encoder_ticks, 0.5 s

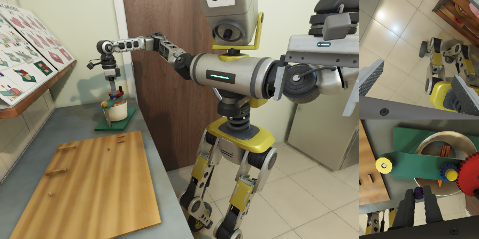R joints 42 113 -41 108 -72 88 26, 281 -506 179, 1 1 -100, -40 -92 -1, 16. L joints 28 120 18 134 -36 101 -134, 195 281 309, 0 0 -100, 0 -100 0, 110. Torso joints 389. Base. Camera 613 359 441, -59 -67 -44, -74 67 -3
2524,3334,1586,3277,1226,3047,2346,16,2368,3417,2255,3573,1639,3192,529,110,389,0,0,2048

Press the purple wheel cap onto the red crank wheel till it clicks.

2561,3392,1481,3113,1251,3046,2110,0,2367,3417,2255,3572,1639,3192,529,110,389,0,0,2048
